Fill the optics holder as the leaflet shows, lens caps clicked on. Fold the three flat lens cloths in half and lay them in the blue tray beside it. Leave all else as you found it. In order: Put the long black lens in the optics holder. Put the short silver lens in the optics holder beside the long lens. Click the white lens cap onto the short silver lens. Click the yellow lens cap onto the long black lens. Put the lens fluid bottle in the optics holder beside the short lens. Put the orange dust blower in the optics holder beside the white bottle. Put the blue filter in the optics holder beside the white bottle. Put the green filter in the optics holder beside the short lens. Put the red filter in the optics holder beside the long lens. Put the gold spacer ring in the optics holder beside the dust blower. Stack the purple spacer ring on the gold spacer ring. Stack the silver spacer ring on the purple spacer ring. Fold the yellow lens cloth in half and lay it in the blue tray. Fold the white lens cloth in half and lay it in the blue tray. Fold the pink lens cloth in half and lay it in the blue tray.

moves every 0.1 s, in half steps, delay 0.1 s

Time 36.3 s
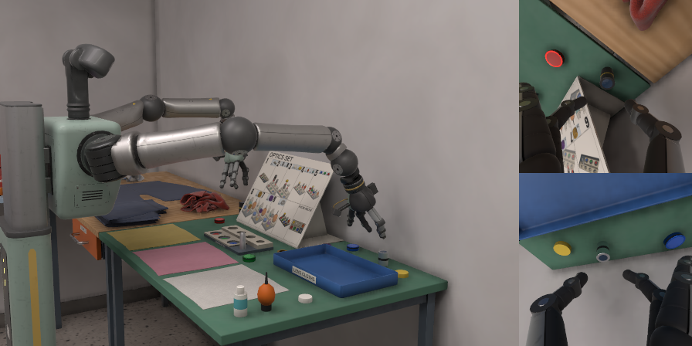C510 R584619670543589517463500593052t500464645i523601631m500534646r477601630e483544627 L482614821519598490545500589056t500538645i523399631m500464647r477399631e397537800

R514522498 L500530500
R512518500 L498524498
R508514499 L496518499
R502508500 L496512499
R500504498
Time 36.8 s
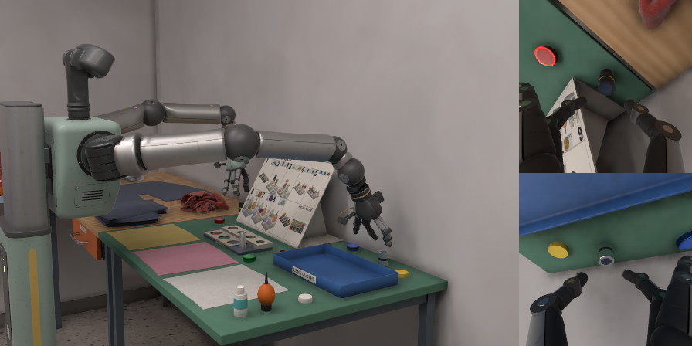C510 R588624669543589517463500593052t500464645i523601631m500534646r477601630e484549633 L483620821520597490543501590056t500538645i523399631m500464647r477399631e398541800

L496500499
hold
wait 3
R494496499 L494498499
R492494499 L491498497
R492494499
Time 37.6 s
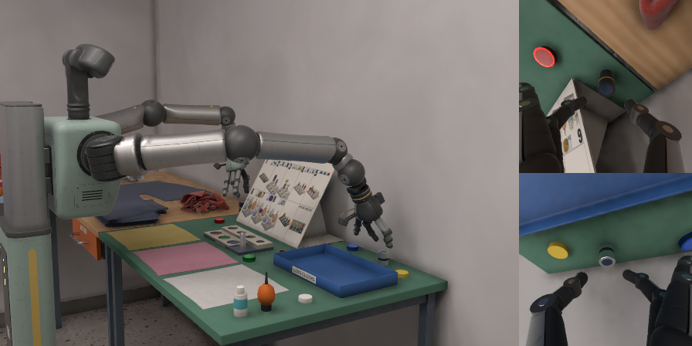C510 R588625669543588517463500593052t500464645i523601631m500534646r477601630e484549633 L482620821520597490543500590056t500538645i523399631m500464647r477399631e397541801

L494498499
hold
hold
R496502501 L496502499
R496504501 L498506498
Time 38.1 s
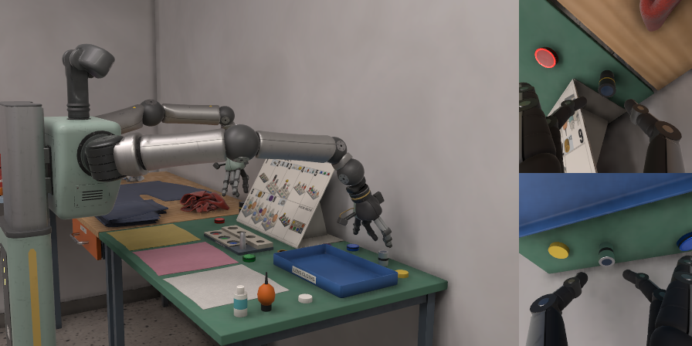C510 R588624669543588517463500593052t500464645i523601631m500534646r477601630e484549632 L482620820520597490543500590056t500538645i523399631m500464647r477399631e397541801

R498508502 L500512500
R501512506 L500516500
R503518506 L500520498
R501520506 L500524498
R501518504 L500524498
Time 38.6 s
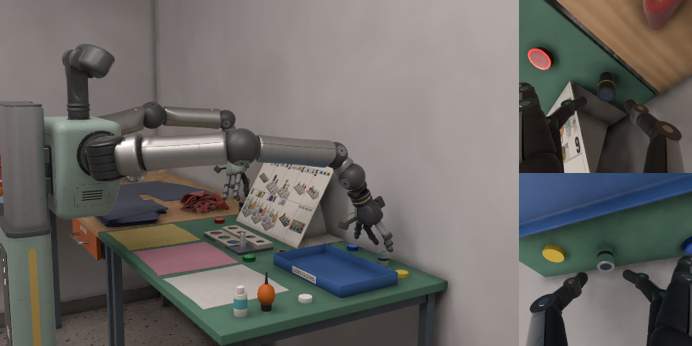C510 R589629671543589517463500593052t500464645i523601631m500534646r477601630e485552636 L483625820520597490543501590056t500538645i523399631m500464647r477399631e398544801

R498518502 L498522500
R496518501 L498520500
R496516499 L496520499
R496514499 L496516499
R494512499 L496514499
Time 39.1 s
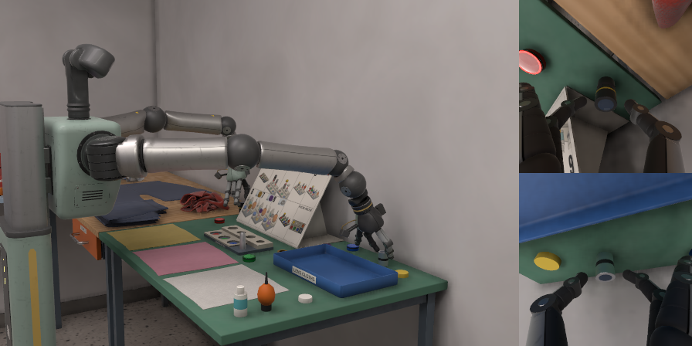C510 R590634671543589517463500593052t500464645i523601631m500534646r477601631e485556638 L483631820520597490543500590056t500538645i523399631m500464647r477399631e399547801

R494508499 L496510499
R496504499 L496506499
hold
R494500499
R494498499
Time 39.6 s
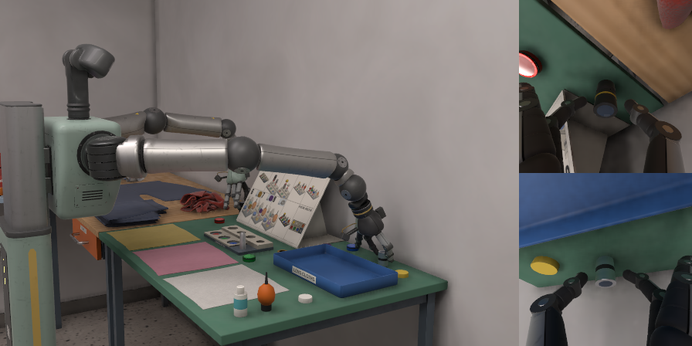C510 R590636671543588517463500593052t500464645i523601631m500534646r477601630e485557639 L483633820520597490543501590056t500538645i523399631m500464647r477399631e399548801

hold
Rt500501500m500499500 Lt500498500i500498498m500502500r500498498
Rt500505500m500495500 Lt500495500m500505500
hold
Rm500495500 Lt500495500m500505500
Rt500505500m500495500 Lt500495500m500505500
Rm500496500 Lt500495500m500505500
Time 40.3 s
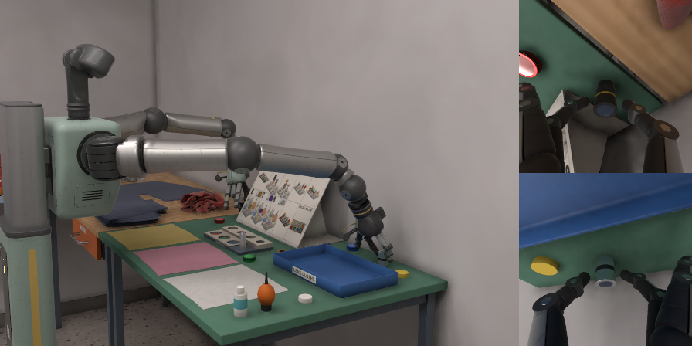C510 R590636671543588517463500593043t500468645i523601631m500529646r477601630e485557639 L483633820520597490543500590046t500533645i523400632m500470647r477400632e399548801

Rt500504500m500496500 Lt500495500m500505500
Rt500504500m500496500 Lt500495500m500505500
Rt500504500m500496500 Lt500495500m500505500
Rt500504500m500496500 Lt500495500m500505500
Rt500504500m500496500 Lt500495500m500505500
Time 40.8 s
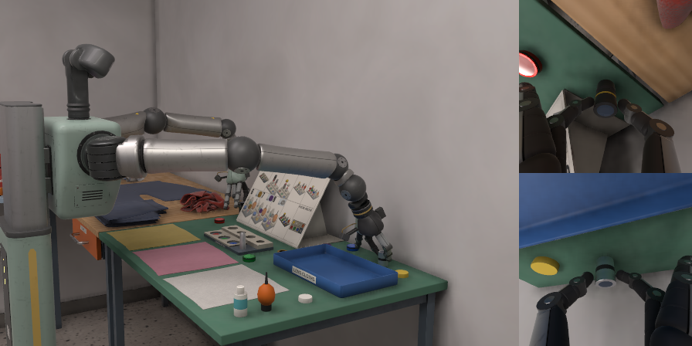C510 R590636671543588517463500593031t500474645i523601631m500522646r477601630e485557639 L483633820520597490543500590032t500526645i523400632m500476647r477400632e399548801

Rt500504500m500496500 Lt500498499m500504499
Rt500504500m500501500 Lt500494498i500499499m500511496r500499499
Rt500502500i500501499m500496499r500501499 Lt500489496i500503502m500518493r500503502
Rt500506498i500499501m500488496r500499501 Lt500487496i500506505m500520493r500506505
Rt500510496i500495504m500480492r500495504 Lt500486496i500506505r500506505
